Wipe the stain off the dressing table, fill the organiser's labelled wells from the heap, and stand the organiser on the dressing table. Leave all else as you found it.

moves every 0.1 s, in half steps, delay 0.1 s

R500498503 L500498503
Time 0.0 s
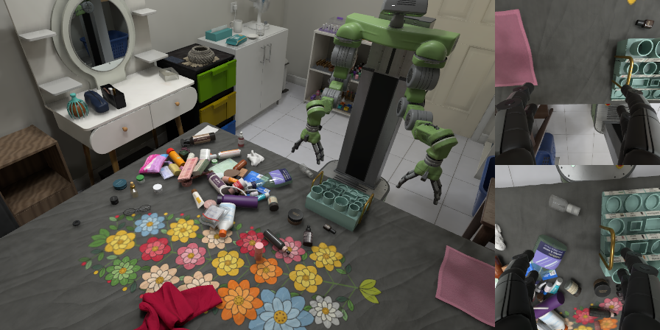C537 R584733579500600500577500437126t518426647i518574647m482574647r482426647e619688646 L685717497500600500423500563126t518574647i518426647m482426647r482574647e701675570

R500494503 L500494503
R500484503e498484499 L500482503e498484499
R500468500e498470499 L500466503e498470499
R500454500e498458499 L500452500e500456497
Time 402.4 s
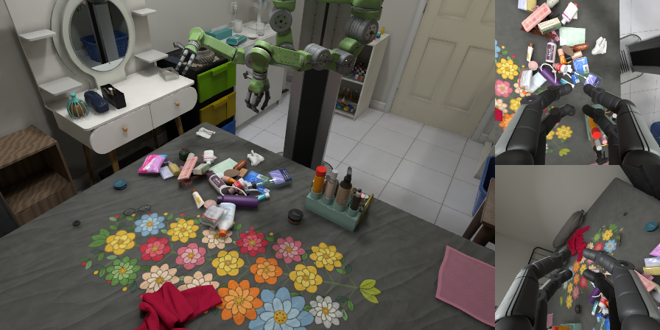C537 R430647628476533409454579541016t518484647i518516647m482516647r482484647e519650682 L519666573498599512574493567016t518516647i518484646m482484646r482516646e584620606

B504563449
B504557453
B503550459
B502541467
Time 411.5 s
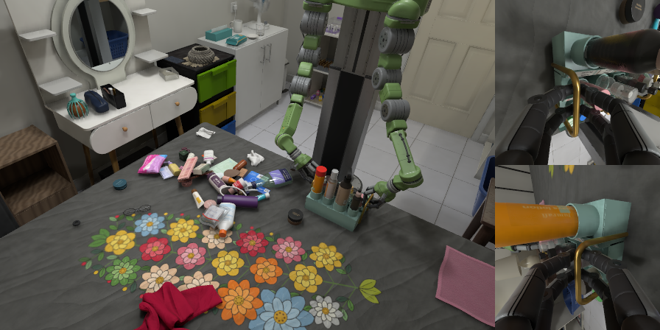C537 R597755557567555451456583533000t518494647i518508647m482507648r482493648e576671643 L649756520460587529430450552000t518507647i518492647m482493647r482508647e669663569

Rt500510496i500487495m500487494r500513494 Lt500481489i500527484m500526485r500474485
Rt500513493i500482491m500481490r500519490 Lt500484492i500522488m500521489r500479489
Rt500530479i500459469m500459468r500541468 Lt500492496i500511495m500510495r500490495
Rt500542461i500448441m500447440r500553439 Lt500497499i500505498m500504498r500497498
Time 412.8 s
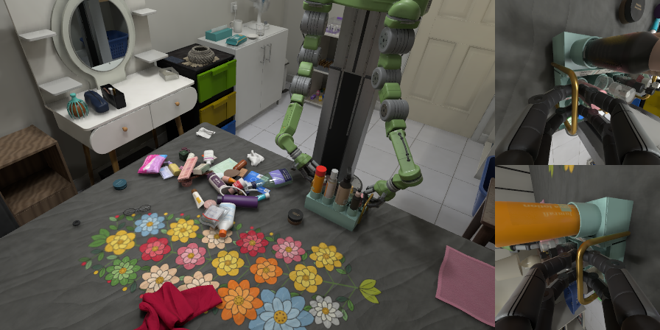C537 R597754557567555451457584534000t519497645i518505644m482505646r482497645e577671644 L648754521461587530430451551000t518505646i518492647m482491647r482505645e669663570

R500420497 L505420497492500494500
R504408495r500552438 L509414492494502492500t500497499
R510406488 L514410483493502489500t500489495i500519490m500520490r500486493
R518414478t499539463 L525404474493500489500t500471481i500542468m500543468r500461471
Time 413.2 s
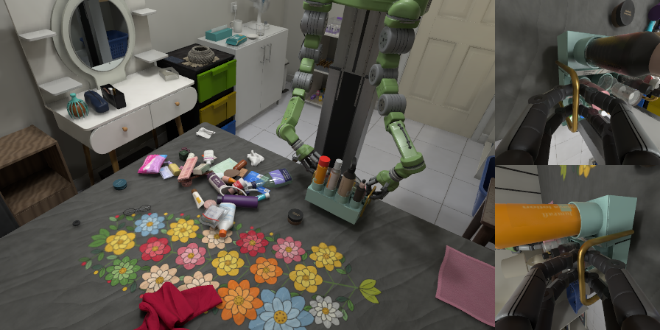C537 R598738556568554450457584532000t519502642i518506645m482506646r482497645e579669651 L649740520466590526428457554000t518506646i518492647m482491648r482506646e668660577

R524420471t499536467i500446438 L534406463492500491500t500458463i500553441m500554441r500448443
R529424465 L539416457492500491500t500458459i500550439m500551438r500450440
R534430463 L544426453493500489500r500450441
R536432460 L547428450492500488500t500457460
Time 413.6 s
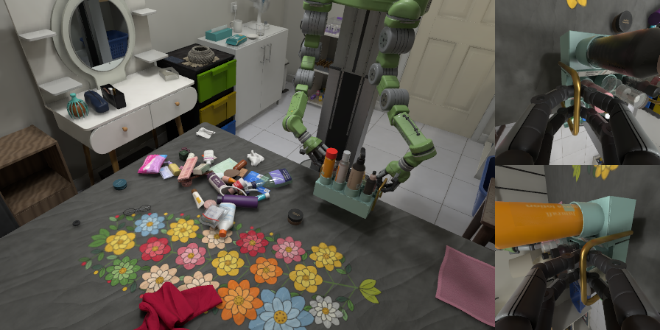C537 R604723548568554450457584532000t519503641i518507646m482506646r482498645e581665651 L655724512472594521425465556000t518504645i518498644m482496645r482502644e668653576

R536434457t499535468i500445437 L547428450491500490500i500551440m500552438r500450442
R536434457i500445436 L547428450491500490500
R537434458 L547428450492500491500
R537432458r500551439 L548426449491500490500e513468459
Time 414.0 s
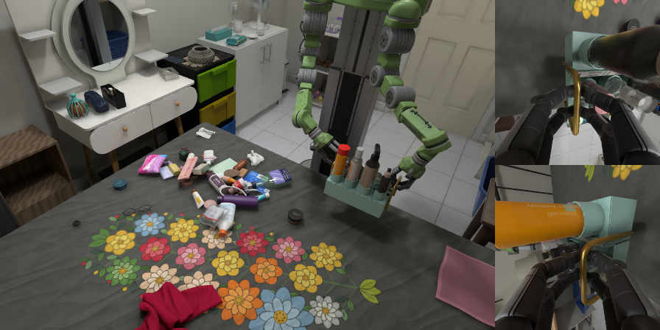C537 R613711539568554450457584532000t519504641i518508647m482506646r482498644e583662646 L664712502479596516423473558000t519505645i518497644m482496645r482503644e670647570

R536432457500502500500 L548426449491500490500e513468459
R536434457 L547428450491500490500e513466459
R536432457 L548428452491502490500e513462459
R537432458i500443435 L548428452491502490500e515460457
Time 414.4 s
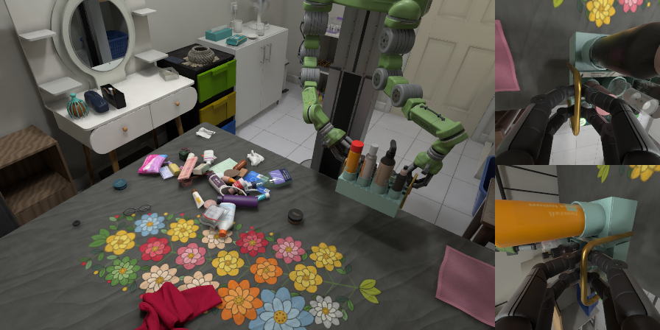C537 R623697527568554450457584532000t519504640i518510647m482507646r482498644e585656637 L674699490486598511422482559000t519506645i518498644m482496645r482504644e673639561

R535432459 L547426453491500490500e515460457
R535432459 L547426453491500490500
R535434459 L546428455491500490500
R532436462 L543430458491500490500
